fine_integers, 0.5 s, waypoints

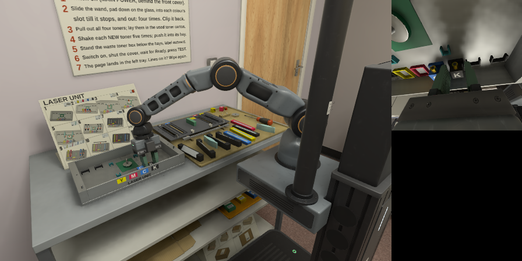R 389 447 43, -21 -1 -98, 2 -100 0, 32. Base. Camera -320 710 495, 76 -51 -40, -57 -82 -4
38856,44656,4266,31195,303,-3311,3188,0,0,0

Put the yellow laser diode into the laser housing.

39991,42758,9191,31142,-1214,-2928,3588,17,0,3
